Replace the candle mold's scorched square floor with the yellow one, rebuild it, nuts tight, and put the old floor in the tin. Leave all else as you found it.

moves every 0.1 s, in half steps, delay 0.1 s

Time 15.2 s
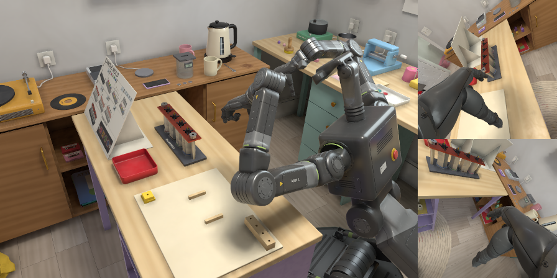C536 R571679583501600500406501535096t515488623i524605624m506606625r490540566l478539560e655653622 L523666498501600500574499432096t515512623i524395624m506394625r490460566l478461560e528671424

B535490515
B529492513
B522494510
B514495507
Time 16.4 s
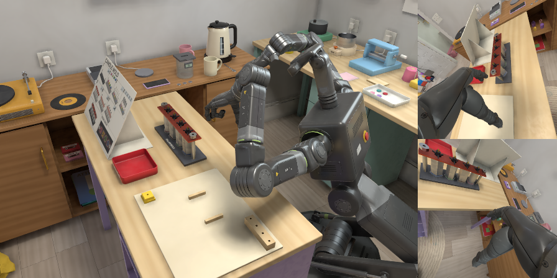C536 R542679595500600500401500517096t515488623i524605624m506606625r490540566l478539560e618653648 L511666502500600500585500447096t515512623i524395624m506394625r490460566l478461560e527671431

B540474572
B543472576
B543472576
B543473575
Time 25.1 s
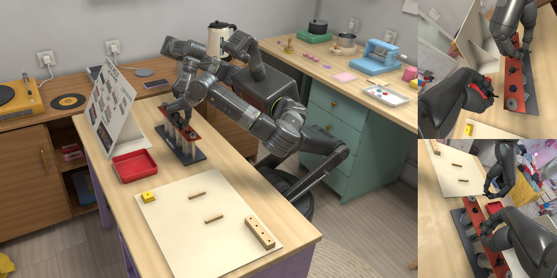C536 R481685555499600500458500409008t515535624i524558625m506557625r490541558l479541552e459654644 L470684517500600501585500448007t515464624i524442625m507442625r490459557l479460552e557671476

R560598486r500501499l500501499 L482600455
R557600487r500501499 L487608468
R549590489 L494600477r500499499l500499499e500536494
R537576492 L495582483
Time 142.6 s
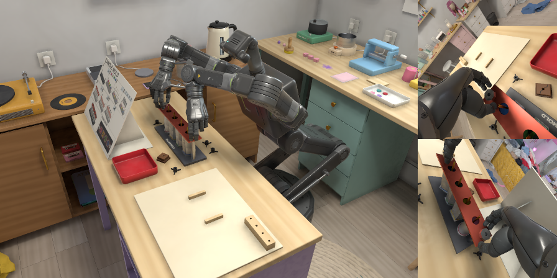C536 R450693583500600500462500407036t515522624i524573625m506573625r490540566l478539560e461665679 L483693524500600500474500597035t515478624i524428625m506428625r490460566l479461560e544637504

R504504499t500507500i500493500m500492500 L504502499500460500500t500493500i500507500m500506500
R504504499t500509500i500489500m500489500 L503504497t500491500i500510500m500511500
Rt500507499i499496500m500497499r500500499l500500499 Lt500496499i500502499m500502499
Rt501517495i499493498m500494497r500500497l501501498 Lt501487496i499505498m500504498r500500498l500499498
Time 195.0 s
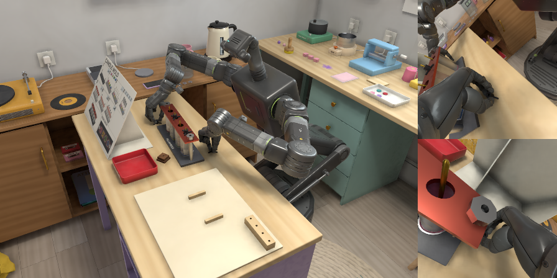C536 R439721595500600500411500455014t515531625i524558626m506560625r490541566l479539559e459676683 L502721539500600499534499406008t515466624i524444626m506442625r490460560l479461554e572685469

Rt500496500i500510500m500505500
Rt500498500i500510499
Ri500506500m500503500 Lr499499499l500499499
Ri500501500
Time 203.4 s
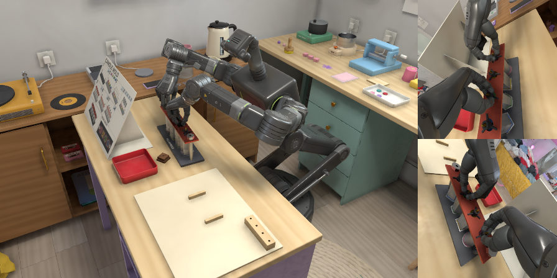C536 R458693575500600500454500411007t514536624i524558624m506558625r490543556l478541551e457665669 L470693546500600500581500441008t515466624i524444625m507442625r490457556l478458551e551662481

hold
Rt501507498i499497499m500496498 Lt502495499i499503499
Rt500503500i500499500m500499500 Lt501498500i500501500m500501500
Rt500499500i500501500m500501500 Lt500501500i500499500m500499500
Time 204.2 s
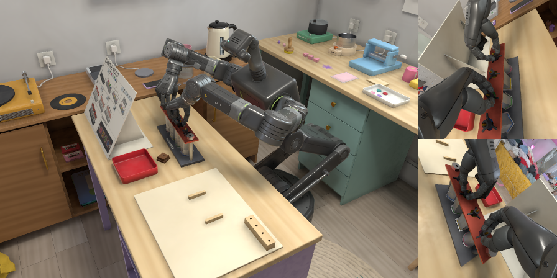C536 R458693575500600500454500411011t514534625i524560625m506560625r490543556l478541551e457665669 L470693545500600500581500441012t515468624i524442626m507440625r490457556l478458551e551662481

Rt500491500i500510501m500509500r500499504l501498503 Lt500508500i500488500m500491500r500503503l500502504
Ri500507501m500508500l500498505 Lt500506500i500490500r500502506l500501503
Rr500499507 Ll501501506
Rt501498500i500502500r500499505l500500502 Lr500500503l501501504
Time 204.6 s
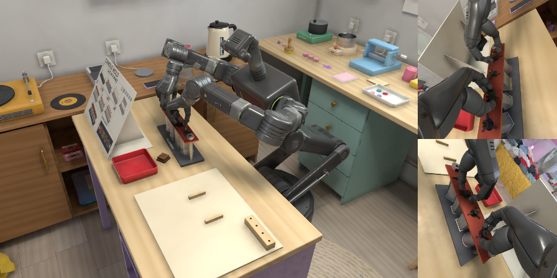C536 R458692575500600500454500411028t514525625i524569625m506569625r490542560l478539555e457665669 L470693545500600500581500441029t515475624i524431626m507431625r490460560l478460554e551662481

Rr500499505l501500502 Lr500500502l501501504
Rr500500502 Lr500500502l500500502
Ri499502500r500500502 Lr500500502
R504500499l500500502 L504498499r500500502l500500501
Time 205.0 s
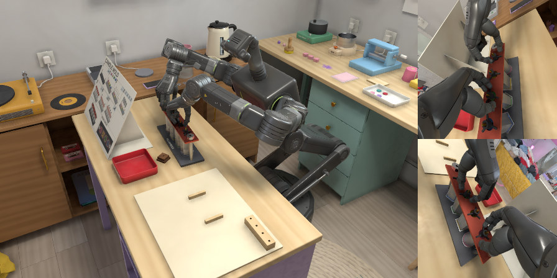C536 R458693575500600500454500411030t515524625i524570625m507570625r490540565l479539557e457665669 L470693545500600500581500441031t515476624i524430626m507430625r490460563l479461559e551662481

R504488499 L504488499r500500502
R502472499l500500502 L501474498
R503456503i501499500 L499460496
R503448512t500497500i501502500m500503500e513486526 L496452491498500501500t500503500i500497500m500497500e478468526
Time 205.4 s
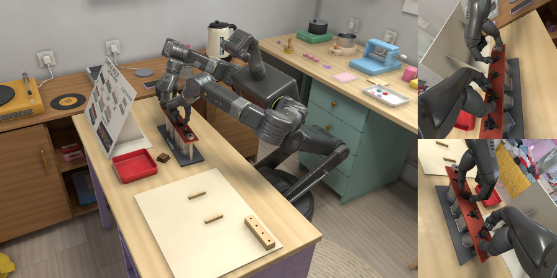C536 R458689575500600500454500411031t515524625i523571625m507570625r490540566l479539559e458663668 L470689545500600500581500441031t515476624i524430626m507430625r490460566l479461560e551661482

R505448534t500491500i500507500m500509500 L481462474493498504500t500507500i500493500m500493500e478470526
R504450555t500486500i500513500m500514500 L465482455486494510500e475480523
R505452573t500483500i500516500m500517500 L455522448484492510500e477496514
R504456578t500483500i500517500m500517500 L458558449484492510500
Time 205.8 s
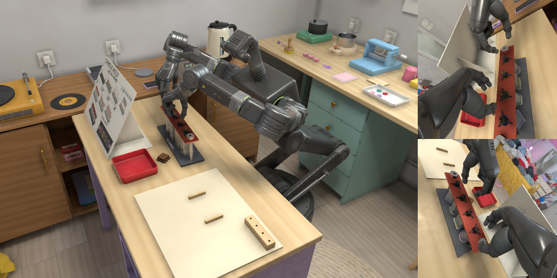C536 R458679582500600500454500411046t515517625i524578625m507578625r490540566l479539560e460660673 L466683540497600495582500443042t515481624i524424626m507425625r490460566l479461560e550658484

R504468561m500511500 L466586457488494509500
R504478538 L472596464490496509500
R504490515 L477596469491498506500e481528499
L480588472491498504500
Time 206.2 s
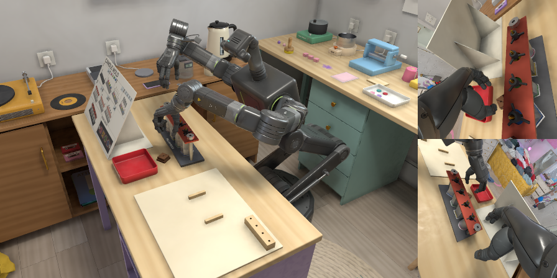C536 R459672595500600500454500411079t515500625i524594625m507594625r490540566l479539560e464661682 L457698531491599486584500446044t515483624i524423626m507423625r490460566l479461560e548664482

L487566481495498503500
L493540489497498503500
L498518494
L501506498
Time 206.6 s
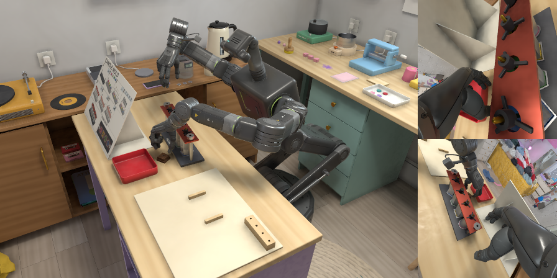C536 R459672596500600500454500411080t515500625i524594625m507594625r490540566l479539560e464661682 L453712527489598481585500448044t515483624i524423626m507423625r490460566l479461560e547669480

hold
hold
L501514498501500498500
L501528498505500495500
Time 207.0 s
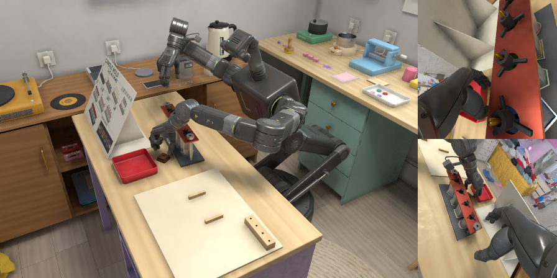C536 R459671596500600500454500411080t515500625i524594625m507594625r490540566l479539560e464661682 L453713527489597481585500448044t515483624i524423626m507423625r490460566l479461560e547669480

L501536498506500492500
L501532498504500493500t500497500i500504500m500503500
L502522499503500495500t500492500i500509500m500508500
L502512499t500491500i500509500m500509500
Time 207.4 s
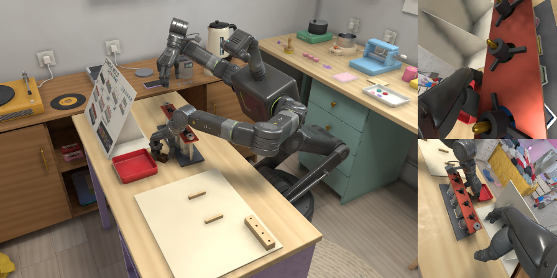C536 R459672595500600500454500411080t515500625i524594625m507594625r490540566l479539560e464661682 L453719526494598484585497448042t515481624i524425626m507425625r490460566l479461560e546672480

Lt500494499i499503499m500502499
Lt501492499i499503499m499503499r500500498l500500498
Lt501491498i499504498r500500497
Lt501490498i499506499m500506499l501500497
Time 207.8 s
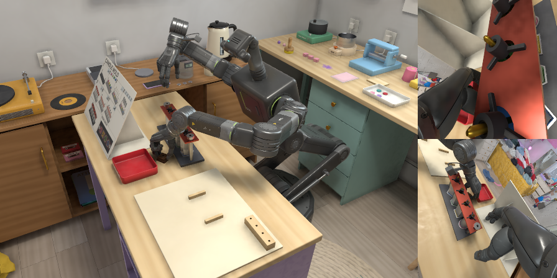C536 R459671596500600500454500411080t515500625i524594625m507594625r490540566l479539560e464661682 L453720527494599484585497448030t515475624i524430625m506430625r490460565l479461559e545673480

Lt501489498i499507499r500500497
Lt501488498m500506498r500500497l501499498
Lt501487497i500508499m500507498l500500498
L503494497t501485496i500509498m499508497r500499498l500500498
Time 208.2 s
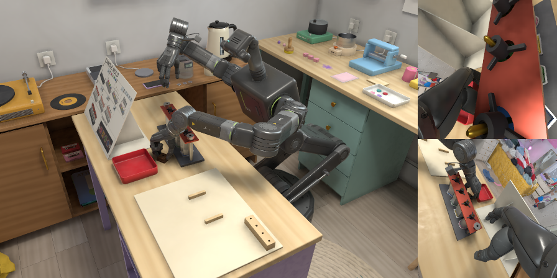C536 R459671596500600500454500411080t515500625i524594625m507594625r490540566l479539560e464661682 L453720527494599484585497448029t515475624i523431625m506431625r490460561l479460556e545673480

L503482497t501483496r500499498l500500498e483480515
L499464496t501482495i499510497m499509497l500499498
L493450496t501481495m500510497r500499498
L476446486t502480494i498510497l500499498
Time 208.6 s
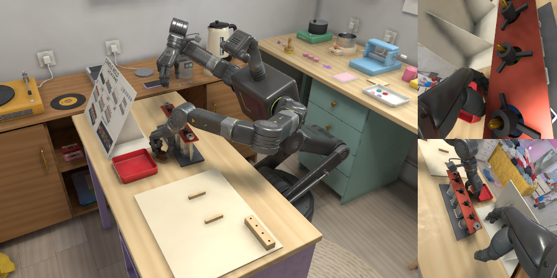C536 R459672596500600500454500411080t515500625i524594625m507594625r490540566l479539560e464661682 L453715526494599484585497448028t515474624i524432625m506431625r490459559l479460553e546671481

L451452470
L426460455t502479494i499511498r499499498
L412468447e417494563
L418484449m499511496l500499499e424496565
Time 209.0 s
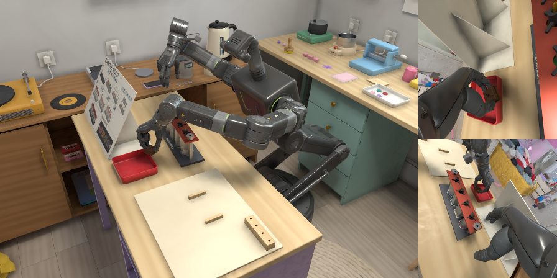C536 R459672595500600500454500411080t515500625i524594625m507594625r490540566l479539560e464661682 L438705518495599485585496448028t515474624i524432626m507431625r490458557l478459552e535669488

L433500458e429508562
L457520472e446518545
L479530485e468516527
L494528493
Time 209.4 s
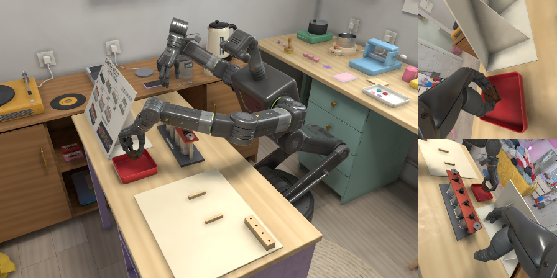C536 R459672596500600500454500411080t515500625i524594625m507594625r490540566l479539560e464661682 L427707512495599485585496448028t515474624i524432626m506431625r490458556l478458551e527672495

L501512498
hold
hold
hold
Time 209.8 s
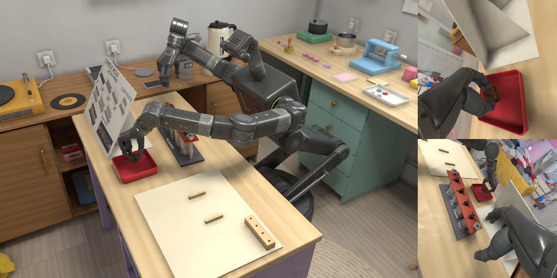C536 R459671596500600500454500411080t515500625i524594625m507594625r490540566l479539560e464661682 L427709512494599484585497448028t515474624i524432626m506431625r490458556l478458551e527673495

L503510497
L503522497
L503536497
L502544499
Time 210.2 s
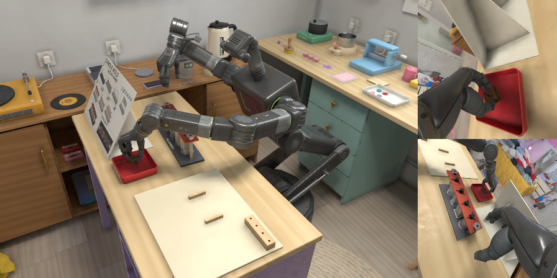C536 R459671596500600500454500411080t515500625i524594625m507594625r490540566l479539560e464661682 L427713511494599484585497448028t515474624i524432626m506431625r490458556l478458551e527675494

L502538499
L504530499t501484496i498508498m500508498r500499499
L504516499t500495499i499503499m500503499r500499500
L504510499t500501500i500499500m500499500r500501500
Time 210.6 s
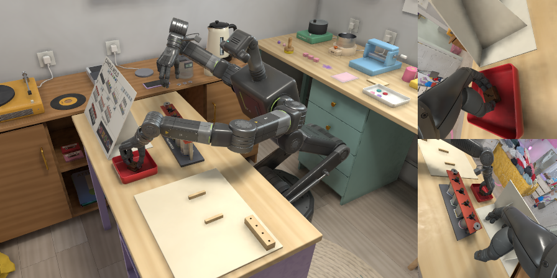C536 R459672596500600500454500411080t515500625i524594625m507594625r490540566l479539560e464661682 L427719511494599484585497448028t515474624i524432626m506431625r490457556l478458551e527678493

Lt500501500i501499500m500499500r500501500
Lt500501500i501498500m500498500
Lt500502500i500497500m500497500
Lt500505500i500493500m500494500r500500502l500501501
Lt501507500i499490500m500494500r500501504
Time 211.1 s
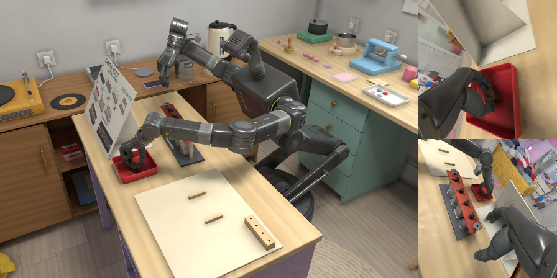C536 R459672596500600500454500411080t515500625i524594625m507594625r490540566l479539560e464661682 L427719511494599484585497448036t514478624i524427626m506427625r490458556l478459551e527679493

L502500499i500494500l501502505
L502488499i500498500r500501506l501501504
L502474499t500501500i500501500
L504458501r500500504l501501503
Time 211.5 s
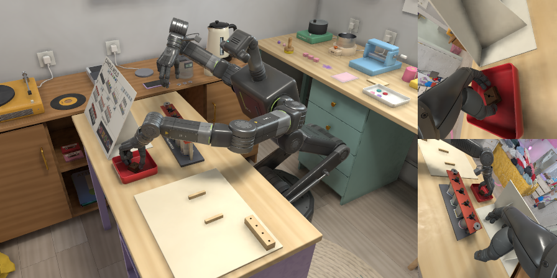C536 R459672596500600500454500411080t515500625i524594625m507594625r490540566l479539560e464661682 L427718511494599484585497448047t515484624i524422626m506423625r490460562l479460555e527678493

L504448501t500501500i500499500m500499500r500500502e484464527
L511440501502500499500t500507500i500494500m500493500r500500502l500501503
L521438503504500499500t500512500i500488500m500488500
L536432505510500497500t500515500i500485500m500485500r500500501
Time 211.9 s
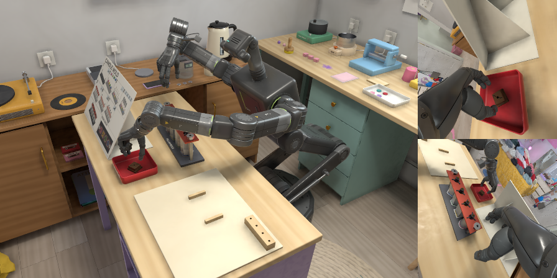C536 R459671596500600500454500411080t515500625i524594625m507594625r490540566l479539560e464661682 L428706512494599485585497448054t515487624i524419626m506419625r490460565l479461558e527672495

L552420509513500494500t500511500
L559414513517500493500
L559418513517500493500e515462502
L548436510513500494500e512466507
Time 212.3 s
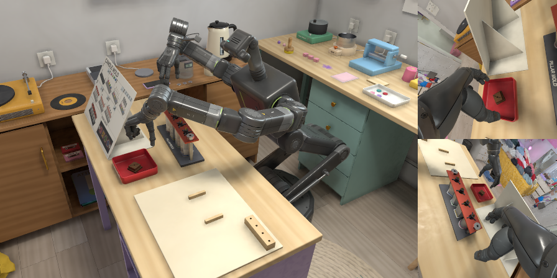C536 R459671596500600500454500411080t515500625i524594625m507594625r490540566l479539560e464661682 L440687515498600496585500447080t515501624i524406626m506406625r490460566l478461559e534665491

L533460506507500496500
L518476506504500499500
hold
hold
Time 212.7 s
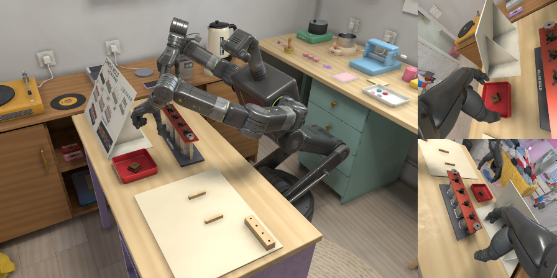C536 R459672596500600500454500411080t515500625i524594625m507594625r490540566l479539560e464661682 L444682516500600500585500448080t515501624i524406626m506406625r490460566l478461559e536662491

hold
hold
hold
hold
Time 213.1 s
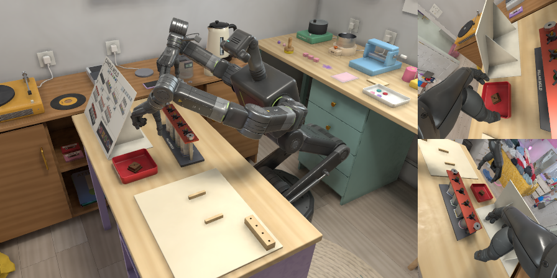C536 R459672596500600500454500411080t515500625i524594625m507594625r490540566l479539560e464661682 L444682516500600500585500448080t515501624i524406626m506406625r490460566l478461559e536662491

hold
hold
hold
hold
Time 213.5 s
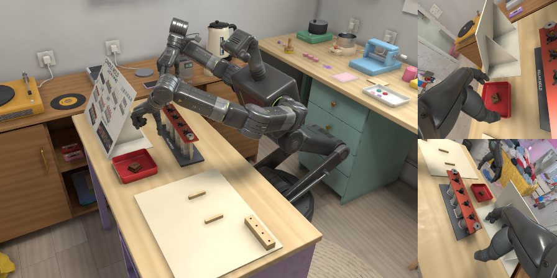C536 R459672596500600500454500411080t515500625i524594625m507594625r490540566l479539560e464661682 L444682516500600500585500448080t515501624i524406626m506406625r490460566l478461559e536662491

hold
hold
hold
hold
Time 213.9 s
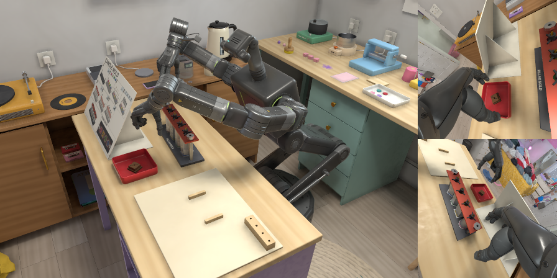C536 R459672596500600500454500411080t515500625i524594625m507594625r490540566l479539560e464661682 L444682516500600500585500448080t515501624i524406626m506406625r490460566l478461559e536662491

done
